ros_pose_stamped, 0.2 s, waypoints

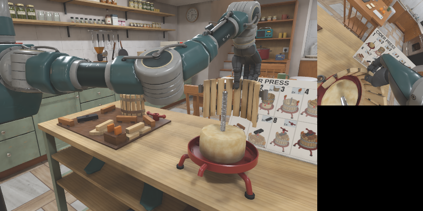R 540 -544 278, -15 0 -99, 99 3 -15, 6, tips 16 35 125, 23 56 127, 4 56 125, -12 50 122, -27 52 109. Base. Camera -164 -759 414, 75 60 -28, 62 -79 -3
pose: {position: {x: 0.5404, y: -0.5436, z: 0.2776}, orientation: {x: -0.695, y: -0.715, z: 0.049, w: 0.054}}
gripper: {position: 0.0062}
thumb: {thumb_x: 0.0162, thumb_y: 0.0346, thumb_z: 0.1253}
index: {index_x: 0.0226, index_y: 0.0560, index_z: 0.1266}
middle: {middle_x: 0.0040, middle_y: 0.0555, middle_z: 0.1247}
ring: {ring_x: -0.0123, ring_y: 0.0500, ring_z: 0.1217}
little: {little_x: -0.0274, little_y: 0.0517, little_z: 0.1095}
base: {forward: 0.0000, left: 0.0000, turn_left: 0.000}

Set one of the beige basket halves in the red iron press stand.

pose: {position: {x: 0.5356, y: -0.5420, z: 0.2452}, orientation: {x: -0.695, y: -0.715, z: 0.050, w: 0.055}}
gripper: {position: 0.0000}
thumb: {thumb_x: 0.0183, thumb_y: 0.0661, thumb_z: 0.1118}
index: {index_x: 0.0196, index_y: 0.0373, index_z: 0.1189}
middle: {middle_x: 0.0046, middle_y: 0.0493, middle_z: 0.1220}
ring: {ring_x: -0.0116, ring_y: 0.0464, ring_z: 0.1199}
little: {little_x: -0.0274, little_y: 0.0521, little_z: 0.1094}
base: {forward: -0.0004, left: -0.0003, turn_left: 0.000}
